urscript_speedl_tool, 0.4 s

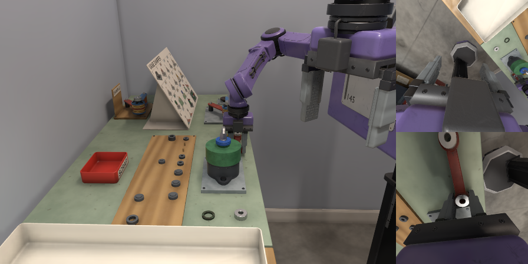R 119 482 943, 0 100 0, 99 -1 -11, 32. L 189 168 396, 0 100 0, -51 0 86, 94. Base. Camera 500, -1 41 91, 100 3 0

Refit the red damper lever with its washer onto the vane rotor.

speedl(in_tool([-0.087, -0.028, -0.221, 0.01, -0.01, -0.50]), a=5) # right
rq_move(194) # right
speedl(in_tool([0.000, 0.000, 0.000, 0.00, 0.00, 0.00]), a=5) # left
rq_move(0) # left
set_base([0.000, 0.000, 0.000])
